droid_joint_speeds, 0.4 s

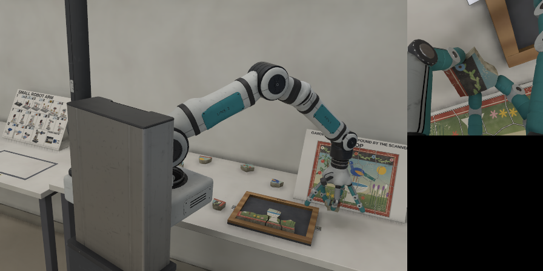R joints 30 56 71 0 52 -56, 637 -328 77, 1 0 -100, 90 44 1, 49, tips 0 -32 147, 92 -30 144, 19 26 146, -19 27 147, -100 -33 140. Torso joints 715. Base. Camera -648 -639 746, 77 55 -33, 59 -80 5

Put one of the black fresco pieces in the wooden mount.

[-0.16, -0.25, 0.48, -0.01, -0.21, -1.16, 0.79, 0.000, 0.000, 0.000, 0.000, 0.000, 0.000, 0.000, 0.000, 0.000, 0.000, 0.000, 0.000, 0.000, 0.000, 0.000, 0.000, 0.000, 0.000, 0.000]
